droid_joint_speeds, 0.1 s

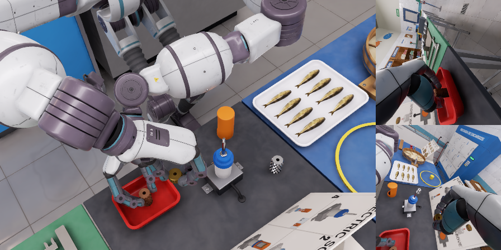R joints -8 119 54 84 133 -68 -40, 771 -410 259, 0 0 -100, 58 82 0, 16, tips 21 38 154, 30 77 155, 6 73 154. L joints 126 -11 -92 91 37 -66 17, 662 -451 46, 70 9 -71, -13 99 0, 26, tips 21 -34 153, 29 -81 154, 6 -80 155. Torso joints 282. Camera 1086 -565 890, -50 31 -81, 60 80 -6

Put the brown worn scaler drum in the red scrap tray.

[0.01, 0.00, 0.00, 0.00, 0.00, -0.01, 0.00, 0.99, 0.000, 0.000, 0.000, 0.000, 0.000, 0.000, 0.000, 0.000, 0.000, 0.14, -0.01, 0.13, 0.06, 0.15, -0.12, -0.03, 0.70, 0.005, 0.041, -0.002, -0.002, -0.043, 0.000, 0.000, -0.038, 0.000, -0.005]
